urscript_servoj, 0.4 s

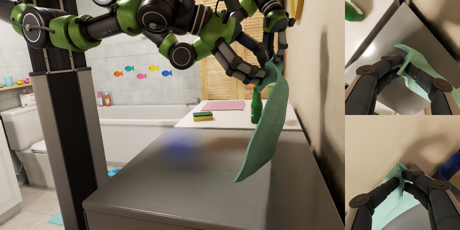R joints -37 60 36 47 -38 87, 766 332 1141, 63 32 -71, 14 -94 -31, 2, tips 0 -13 147, 12 7 147, -12 7 148. L joints 53 40 90 35 -104 137, 489 662 1141, 0 0 -100, 99 -12 0, 0, tips 0 9 146, 12 -6 148, -12 -7 147. Torso joints 695. Camera 1120 -10 1191, -89 39 -25, 42 90 -9
servoj([-0.6390, 1.0463, 0.6278, 0.8175, -0.6712, 1.5143]) # right
rq_move(250) # right
set_thumb([0.000, -0.013, 0.147]) # right
set_index([0.012, 0.007, 0.147]) # right
set_middle([-0.012, 0.007, 0.148]) # right
servoj([0.9283, 0.7050, 1.5663, 0.6143, -1.8177, 2.3915]) # left
rq_move(255) # left
set_thumb([0.000, 0.009, 0.146]) # left
set_index([0.012, -0.006, 0.148]) # left
set_middle([-0.012, -0.007, 0.147]) # left
set_torso([0.695])

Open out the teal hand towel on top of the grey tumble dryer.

servoj([-0.6391, 1.0386, 0.6462, 0.8084, -0.6782, 1.5266]) # right
rq_move(255) # right
set_thumb([0.000, -0.003, 0.142]) # right
set_index([0.012, -0.001, 0.144]) # right
set_middle([-0.012, -0.001, 0.145]) # right
servoj([0.9289, 0.7058, 1.5634, 0.6136, -1.8159, 2.3893]) # left
set_thumb([0.000, -0.001, 0.143]) # left
set_index([0.012, 0.003, 0.144]) # left
set_middle([-0.012, 0.000, 0.145]) # left
